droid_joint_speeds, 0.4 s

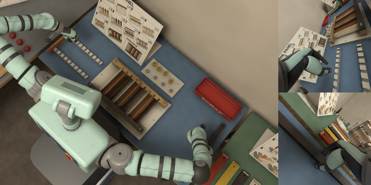R joints 89 81 -125 101 -141 77 -60, 412 -512 836, 0 0 -100, 3 -100 0, 35, tips 12 16 105, 17 63 105, 3 63 105. L joints 47 120 -67 121 150 -35 -50, 357 401 981, 0 0 -100, -70 71 0, 5, tips 13 -26 105, 13 -52 106, 6 -36 62. Torso joints 259. Base. Camera 6 -306 2305, 27 18 -95, 67 -74 5

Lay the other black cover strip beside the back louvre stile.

[-0.02, -0.01, 0.00, -0.01, 0.00, -0.01, 0.01, 0.62, 0.000, 0.014, 0.000, 0.000, -0.008, 0.000, 0.002, -0.008, 0.000, 0.00, 0.00, 0.00, 0.00, 0.00, 0.00, 0.00, 0.93, 0.000, 0.000, 0.000, 0.000, 0.000, 0.000, 0.000, 0.000, 0.000, 0.000, 0.000, 0.000, 0.000]
